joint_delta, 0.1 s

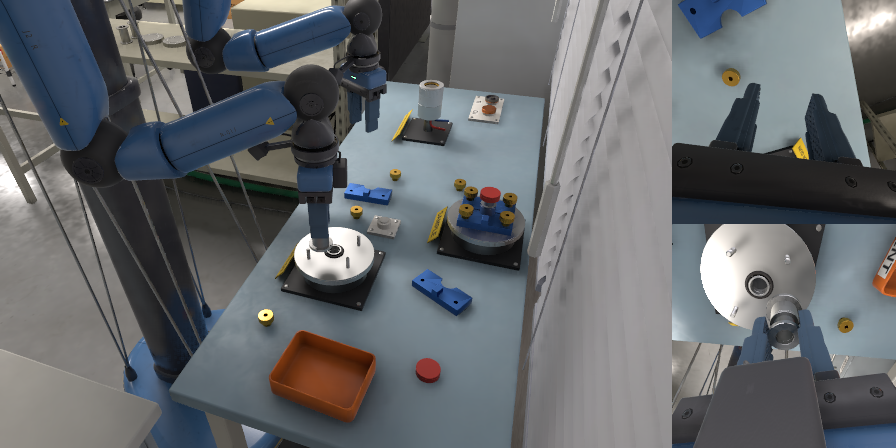R joints -24 -3 114 -1 -110 4, 379 -86 136, 0 -1 -100, 33 -94 1, 28. L joints 16 -15 123 0 -108 42, 325 287 130, 1 0 -100, -85 52 0, 45. Torso joints 805. Base. Camera 654 -668 643, -31 72 -62, 93 36 -4

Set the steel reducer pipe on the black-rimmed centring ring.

R470525482505497530472 L499499501500500501500 B500500500
